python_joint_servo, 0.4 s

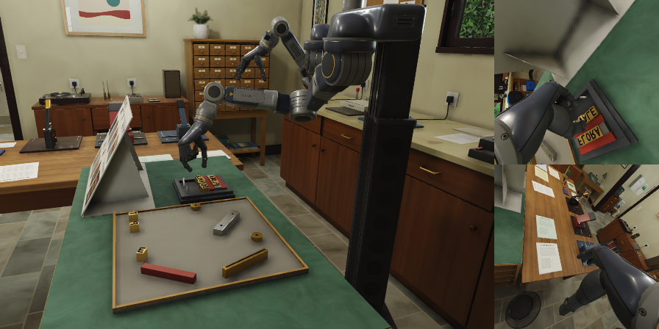R joints 93 72 -43 122 75 -108 27, 340 -402 312, 0 0 -100, 97 -26 0, 96, tips 15 -12 123, 21 106 124, 4 106 125, -13 107 122, -28 104 102. L joints -70 61 78 81 -82 -74 12, 496 85 74, -28 21 -94, -90 -40 18, 18, tips 15 -23 125, 15 -70 125, 7 -43 71, -10 -40 62, -22 -39 57. Torso joints 582. Base. Camera 297 1156 446, 3 -95 -32, -100 -4 2
right.servo_j([1.615, 1.260, -0.751, 2.134, 1.309, -1.879, 0.468])
right.gripper.move(0.096)
right.move_thumb(0.015, -0.012, 0.123)
right.move_index(0.021, 0.106, 0.124)
right.move_middle(0.004, 0.106, 0.125)
right.move_ring(-0.013, 0.107, 0.122)
right.move_little(-0.028, 0.104, 0.102)
left.servo_j([-1.218, 1.066, 1.369, 1.418, -1.430, -1.288, 0.204])
left.gripper.move(0.018)
left.move_thumb(0.015, -0.023, 0.125)
left.move_index(0.015, -0.070, 0.125)
left.move_middle(0.007, -0.043, 0.071)
left.move_ring(-0.010, -0.040, 0.062)
left.move_little(-0.022, -0.039, 0.057)
torso.move(0.582)
base.move(0.000, 0.000, 0.000)

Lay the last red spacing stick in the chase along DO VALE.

right.servo_j([1.615, 1.258, -0.753, 2.134, 1.307, -1.878, 0.467])
left.servo_j([-1.081, 1.035, 1.439, 1.617, -1.322, -1.230, 0.099])
left.gripper.move(0.017)
left.move_thumb(0.015, -0.024, 0.125)
left.move_middle(0.007, -0.043, 0.073)
left.move_ring(-0.010, -0.040, 0.065)
left.move_little(-0.021, -0.039, 0.059)
